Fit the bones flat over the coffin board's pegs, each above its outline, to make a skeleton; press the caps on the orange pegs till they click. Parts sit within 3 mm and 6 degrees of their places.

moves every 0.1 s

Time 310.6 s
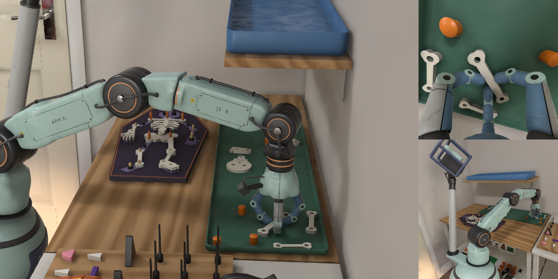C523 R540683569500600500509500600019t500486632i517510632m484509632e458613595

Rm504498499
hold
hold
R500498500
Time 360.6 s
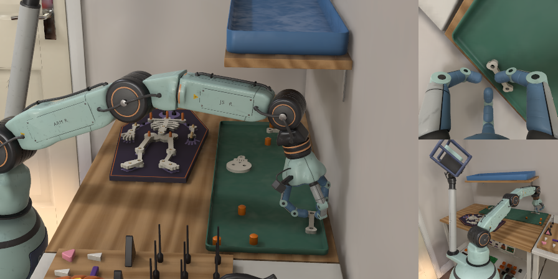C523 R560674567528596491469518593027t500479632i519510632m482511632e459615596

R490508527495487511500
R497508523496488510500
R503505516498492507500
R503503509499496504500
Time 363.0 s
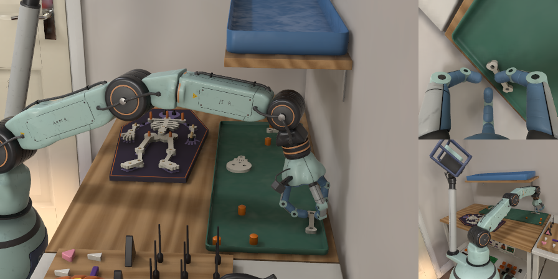C523 R559674566528595491469518593027t500479632i519510632m482511632e459614596

R490508528495486512500
R498507524496488510500
R503504516497492507500
R503503508499496504500
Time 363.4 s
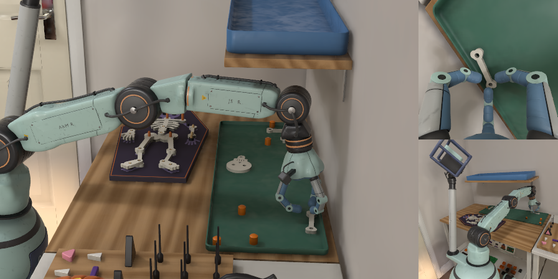C523 R559677575517598489452518586027t500479632i519510632m482511632e463621601

hold
hold
R500500500
hold
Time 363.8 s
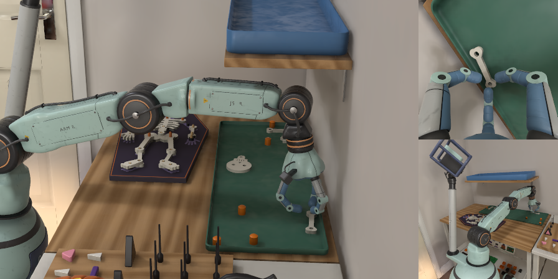C523 R559677576517598489452518586027t500479632i519510632m482511632e464624601

hold
R500496499
R499493497500501499500
R499495491501504496500
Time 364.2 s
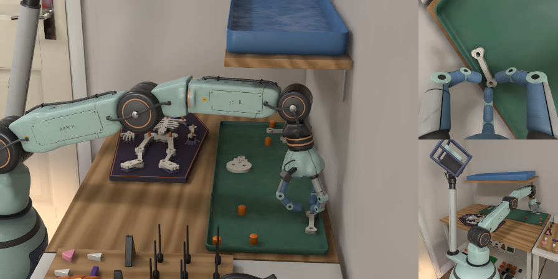C523 R559675575518598489454518587027t500479632i519510632m482511632e463623600

R499498484503508493500
R504500476504512491500
R510500473505513489500
R513501478504511491500
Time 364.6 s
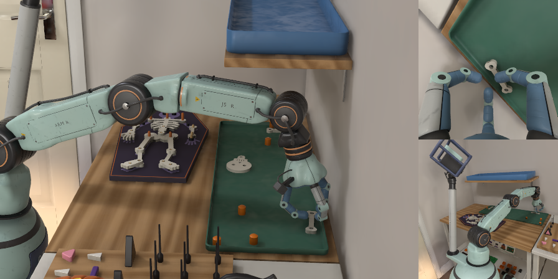C523 R561675565529595491472517594027t500479632i519510632m482511632e460617596

R512500485503508494500
R508501493501504496500
R502500497
hold
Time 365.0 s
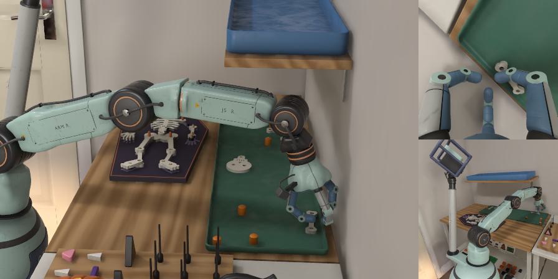C523 R564675562533594491478517596027t500479632i519510632m482511632e461620594

R500500500
hold
R499496501
R497493502500499501500
R491496507499496503500
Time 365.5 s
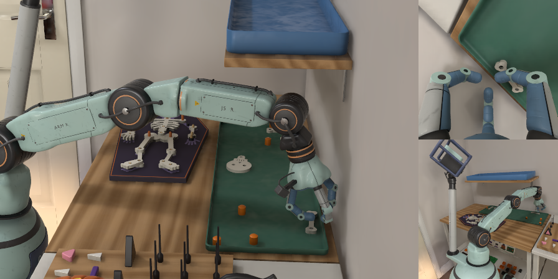C523 R564673562533594491477517596027t500479632i519510632m482511632e460619594

R485502514497493506500
R484506523496489509500
R489508528495486511500
R498507523496488510500
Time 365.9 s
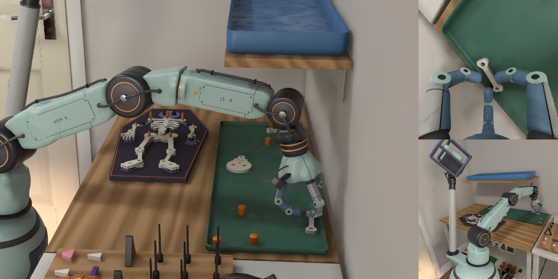C523 R557675571523597490460519590027t500479632i519510632m482511632e459613599

R505504516497492508500
R505503508499496504500
hold
R499499501500500500500
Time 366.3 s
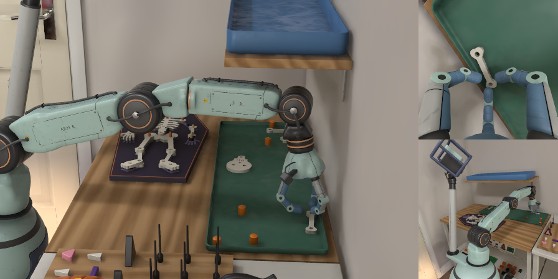C523 R559677575517598489452518586027t500479632i519510632m482511632e464624601

hold
hold
R501505500
R502510500500499500500
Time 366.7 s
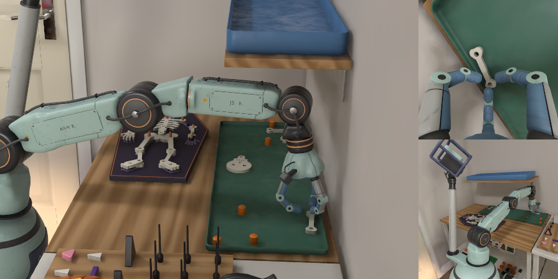C523 R559677576517598489452518586027t500479632i519510632m482511632e464623601

R502512500
R501509500
R500506500
R500503500
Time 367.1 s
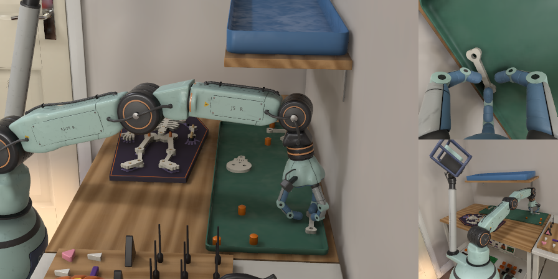C523 R559681576517598489451518585026t500479632i519510632m482511632e464624601

R498502501
R495502502
R491502504m499501502
R488501506
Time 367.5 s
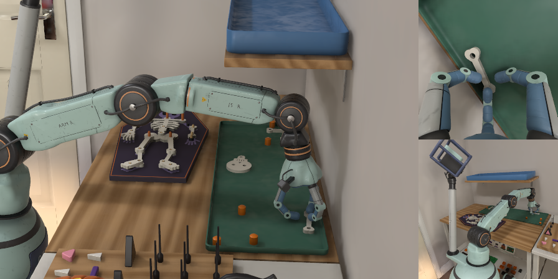C523 R557681577517598489451518585026t500479632i519510632m482509631e462618602

R486501507
R485501507m499503503
R485501507m499504503
R485501507
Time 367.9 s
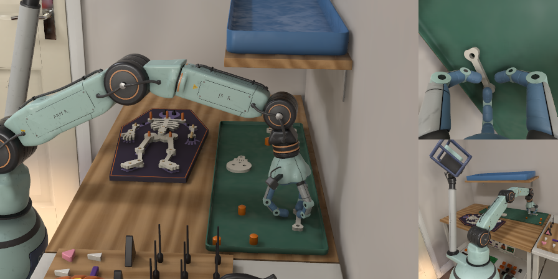C523 R551681580517598489451518585026t500479632i519510632m482509632e456606604

R485502507m499504503
R486502507m498504503
R488502506m498505503
R491501504
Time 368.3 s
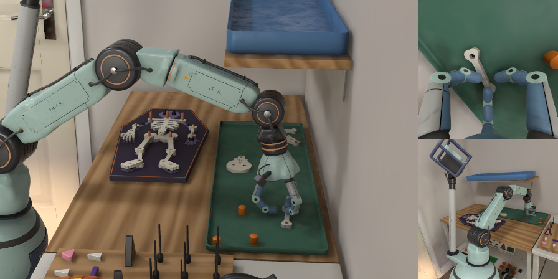C523 R545681583517598489451518586026t500479632i519510632m482509632e451599606

R495496501501501502500
R500492498502503503500m498505503
R505490494505506506500m499501500
R507491491508509510500m501498498
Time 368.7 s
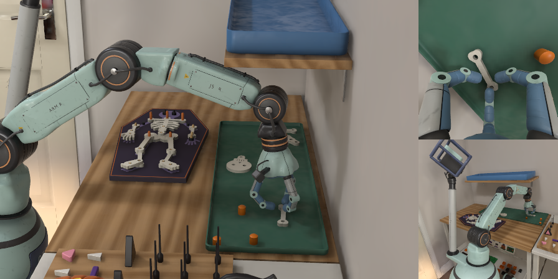C523 R544678582512599492455512588029t500479632i519510632m480514635e453602605

R507495490507509510500m501497498
R505497493505508508500
R501498497503504504500m501498499
R500500499
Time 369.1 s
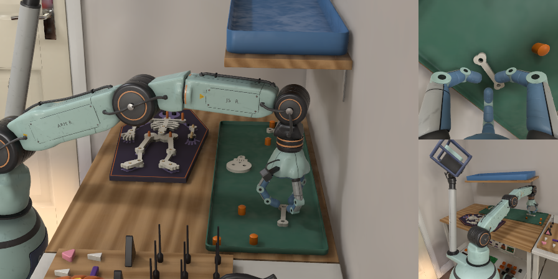C523 R546677579500600500464500593027t500479632i519510632m481511633e462619600

hold
hold
R501507500500499500500
R501514500500497500500
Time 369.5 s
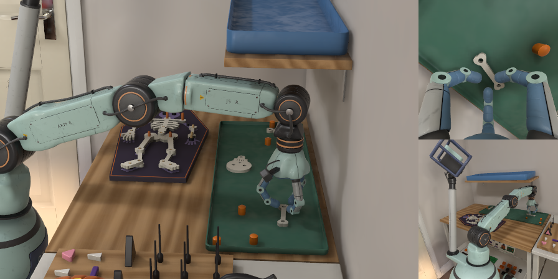C523 R546678579500600500463500593027t500479632i519510632m482511632e462619600

R501516500
R500513500
R500509500
R500505500
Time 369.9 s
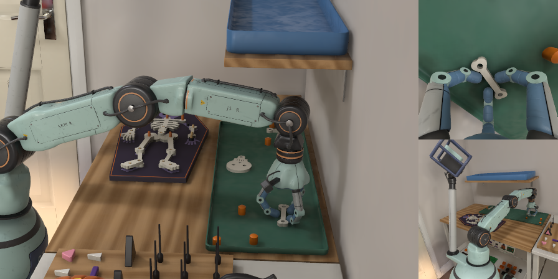C523 R546683579500600500462500592027t500479632i519510632m482511632e462619600

hold
Ri500501501
Rt500504501i496498501m504498501
hold
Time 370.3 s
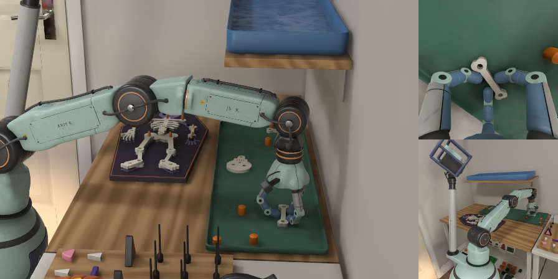C523 R546683579500600500462500592022t500481632i517509632m483510632e462619600

Rt500504500i496498500
Rt500504500i496498500m504498500
Ri499500500m504498500
Rt500498500m504498500
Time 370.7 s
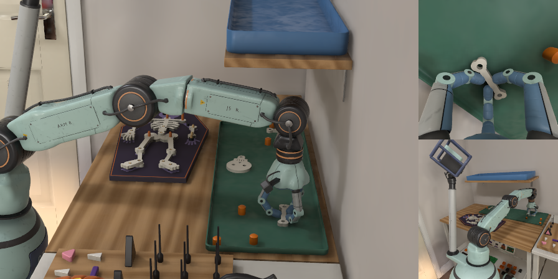C523 R546683579500600500462500592015t500485632i515508632m487507633e462619600

Ri500501500m504498500
Rt500499500i499500500m501500500
Rt500502500i498499499m501500499
hold
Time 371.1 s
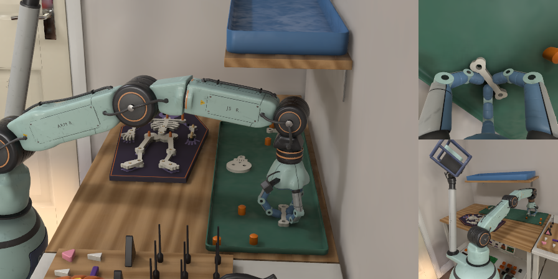C523 R546683579500600500461500592015t500484632i515508632m488506632e462619600

hold
R500498500
R500493500
R500489500
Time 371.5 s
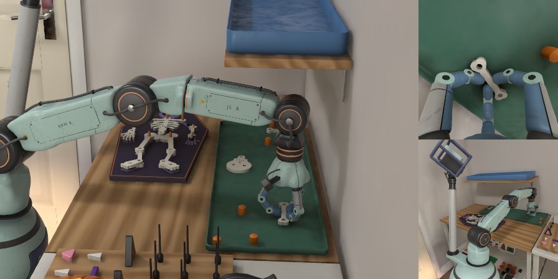C523 R546682579500600500462500592015t500485632i515508632m488506632e462619600

R500488500
R500493500
hold
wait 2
B500502500
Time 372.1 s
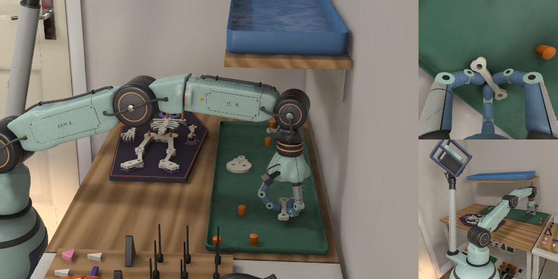C523 R546679579500600500462500592015t500485632i515508632m488506632e462619600

B500506500
B500510500
B500514500
B500517500
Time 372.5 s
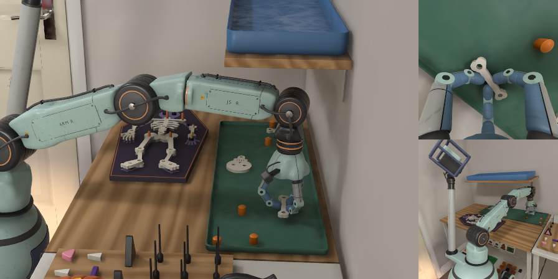C523 R546679583500600500462500592015t500485632i515508632m488506632e462619604

B500521500
B501524500
B501527500
B501530499
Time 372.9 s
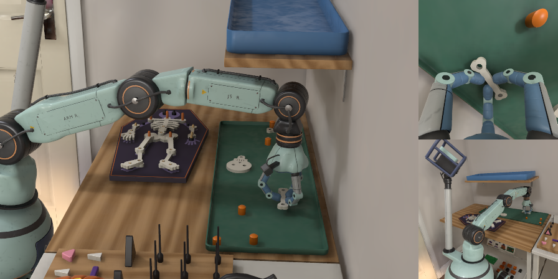C523 R547679593500600500462500592015t500485632i515508632m488506632e463619614

B500532499
B500534500
B500535500
B501536500
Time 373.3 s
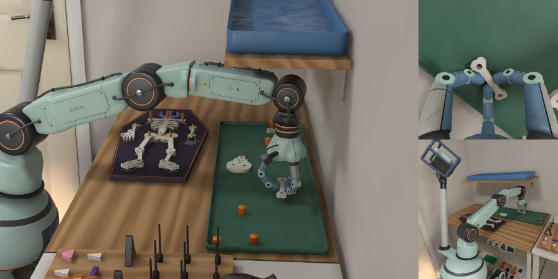C523 R548679608500600500462500592015t500485632i515508632m488506632e463619629

B501537500
B501538500
B500538499
B500537499
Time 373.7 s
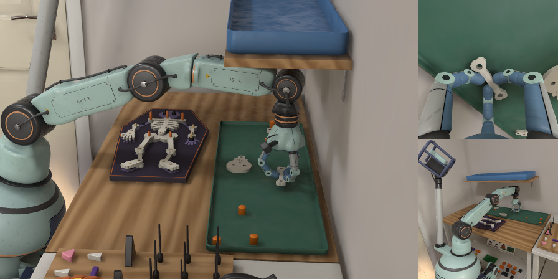C523 R549679625500600500462500592015t500485632i515508632m488506632e465619645

B500536500
B501535500
B501533500
B500531500
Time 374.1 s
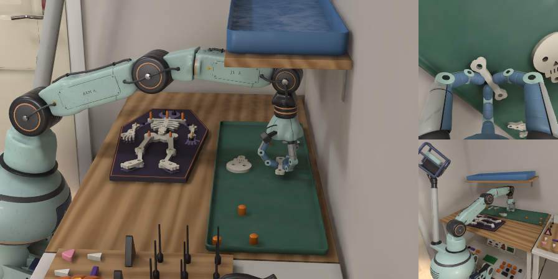C523 R550679640500600500462500592015t500485632i515508632m488506632e466619661

B500528500
B500526500
B501523500
B501520500
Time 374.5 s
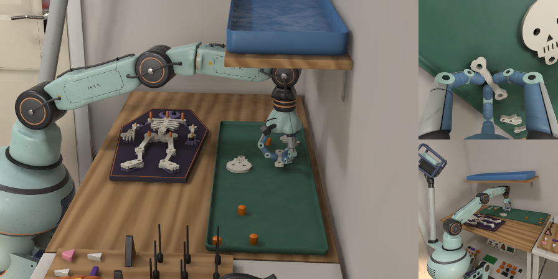C523 R551679652500600500462500592015t500485632i515508632m488506632e466619672

B500516499
B500512499
B500509500
hold
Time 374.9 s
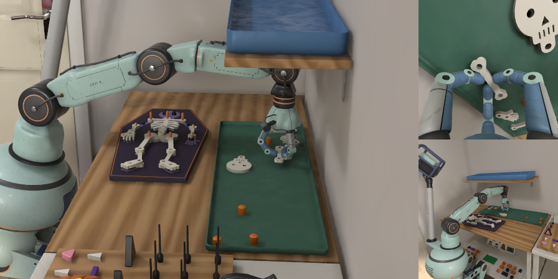C523 R551679657500600500462500592015t500485632i515508632m488506632e467619678

hold
hold
hold
hold
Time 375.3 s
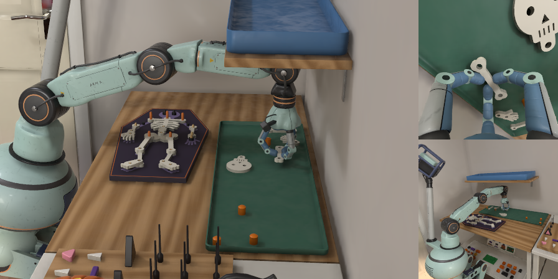C523 R551679658500600500462500592015t500485632i515508632m488506632e467619678

hold
R492500505500501500500
R483500511500503500500
R470498518500505500500
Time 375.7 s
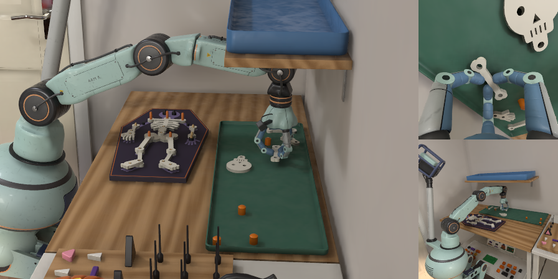C523 R547679660500600500464500593015t500485632i515508632m488506632e463611680

R461499524500506500500
R455498528500506500500
R454498529500507501500
R453497528500507501500
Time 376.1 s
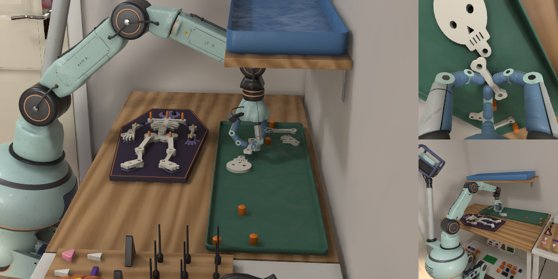C523 R529678671501600500473501596015t500485632i515508632m488506632e448588687

R452496529501507501500
R452495529501507501500
R454494528500507501500
R453492529500507501500
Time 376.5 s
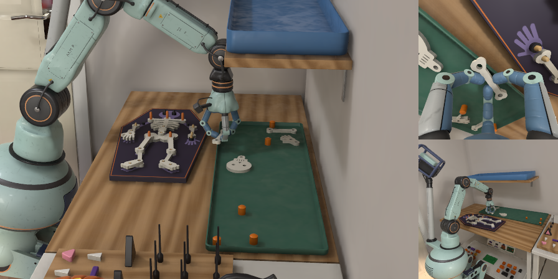C523 R508676684501600500484500599015t500485632i515508632m488506632e430574693

R454490528501507501500
R454490528501507502500
R453491529500507502500
R453493529500507501500
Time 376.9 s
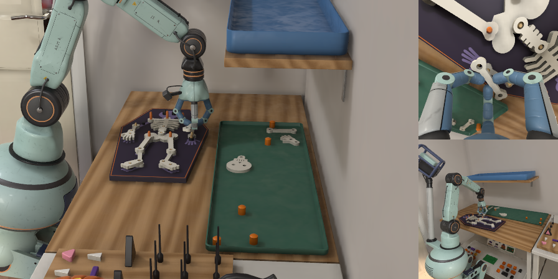C523 R487672696501600500494500600015t500485632i515508632m488506632e412565696

R454496528501507501500
R454498529501507501500
R453499530500507501500
R455499528500507501500
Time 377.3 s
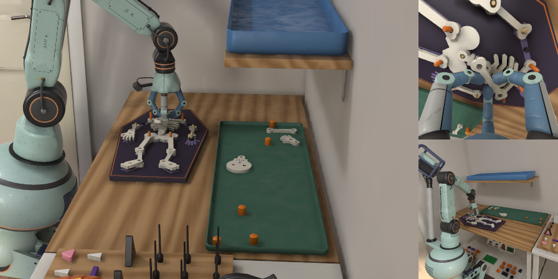C523 R466671709501600500505500600015t500485632i515508632m488506632e394561694

R459499526501506502500
R468500520501505502500
R479502514501504501500
R490502507
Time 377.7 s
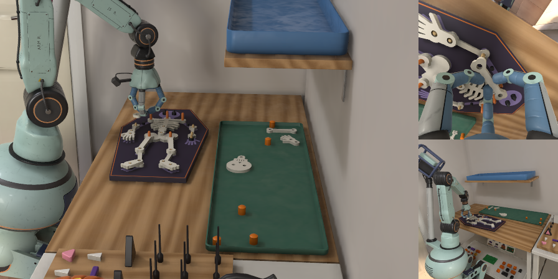C523 R451671717501600500513500599015t500485632i515508632m488506632e385561688

hold
hold
hold
R500501499499499502500
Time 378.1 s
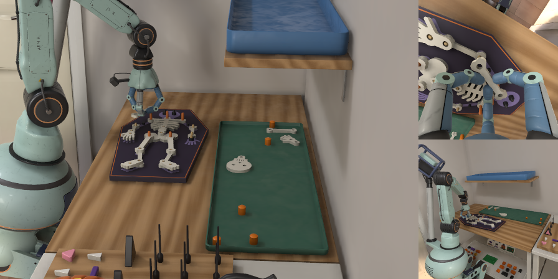C523 R451671718500600501514499599015t500485632i515508632m488506632e384561688

R500501497498498504500
R500502498
R500503499
R500506500
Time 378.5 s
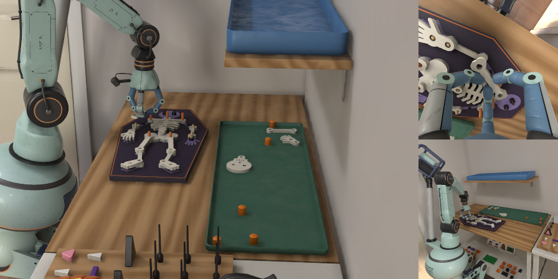C523 R450672717497600499512501599015t500485632i515508632m488506632e387561689

R500508500
R500509500
R500509500
R500508500
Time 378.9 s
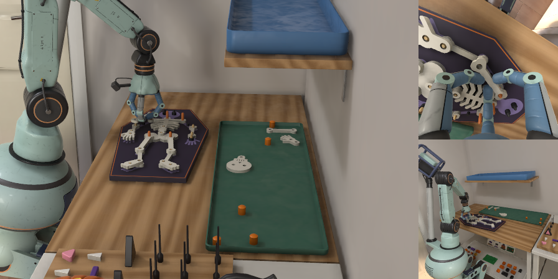C523 R450676717497600499512501599015t500485632i515508632m488506632e389561690

R500508500
R500505500
hold
hold
hold
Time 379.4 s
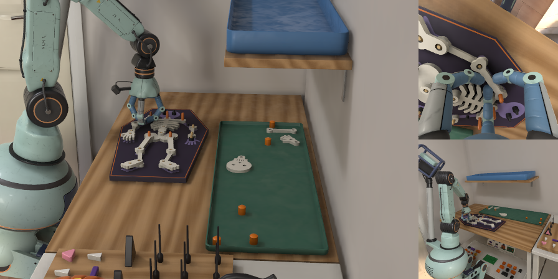C523 R450678717497600499512501599015t500485632i515508632m488506632e391561691

Rt500499500i499500500m499501500
Rt500497500i501501500m496503500
Rt500495500i503502500m495504501
Rm495503501
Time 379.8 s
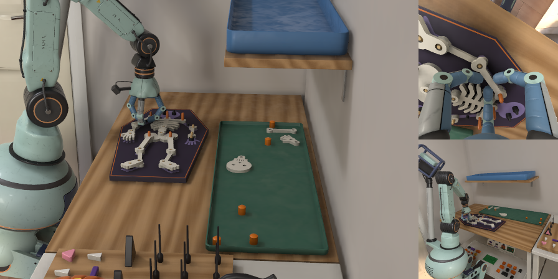C523 R450678717497600499512501599022t500481632i517510632m484509632e391561691

hold
R500499500
R500496500
R500491500
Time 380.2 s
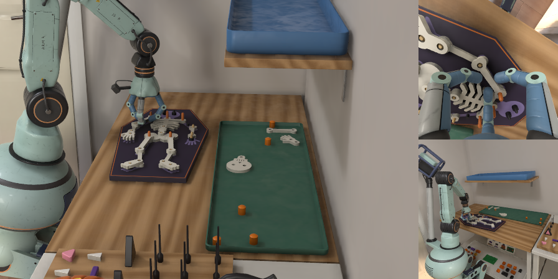C523 R450677717497600499512501599025t500480632i518510632m482510633e390561690

R501485500499501500500
R504482499499503500500t500494500i505503500m495503500
R519486496500511500500t500489502i509505500m491505500
R535493492500519499500t500490501m492505500
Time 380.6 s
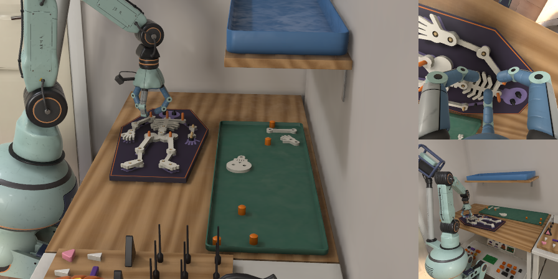C523 R456671716497600499524502597039t500472633i523513632m477513633e389561690

R544500490499524499500
R546502490499526499500
R548502490499527499500t500500499
R548502489500527498500
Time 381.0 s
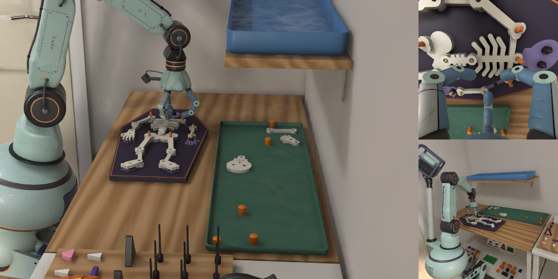C523 R477671712497600499560502580046t500469633i527515633m473515633e404563696

R547506489500526498500
R548509489499527498500
R547509490499527498500
R546507490500526498500
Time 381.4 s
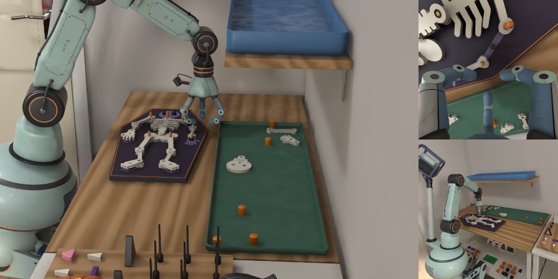C523 R498674707499600499587501549046t500469633i527515633m473515633e421569698

R547504490500526498500
R547502489500526499500
R548501489500527499500
R546500490500526498500
